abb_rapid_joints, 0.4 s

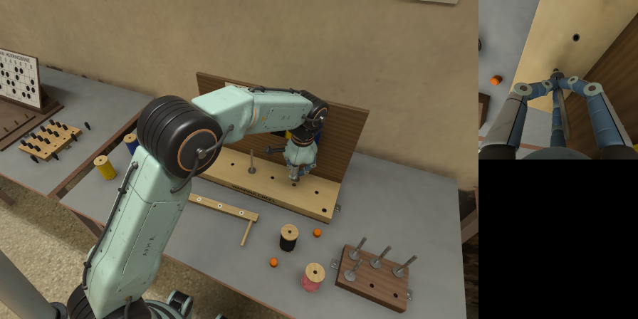R joints 23 25 82 6 61 -25, 501 -210 96, 4 0 -100, 100 -1 4, 4, tips 0 -9 145, 9 4 145, -10 6 145. Torso joints 192. Base. Camera -34 -297 753, 59 31 -75, 42 -90 -4
MoveAbsJ [23.2,25.1,82.4,6.0,60.9,-25.0], vmax, fine, tool0;
g_MoveTo 4.2;
Set_thumb [0.0,-8.7,145.2];
Set_index [8.7,4.4,145.1];
Set_middle [-10.5,5.6,144.9];
Set_torso [191.9];
Set_base [0.0,0.0,0.0];

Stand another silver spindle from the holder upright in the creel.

MoveAbsJ [23.0,25.2,82.2,5.2,61.9,-24.4], vmax, fine, tool0;
g_MoveTo 2.7;
Set_thumb [0.0,-9.7,145.2];
Set_index [6.7,3.7,144.3];
Set_middle [-9.7,5.8,144.0];
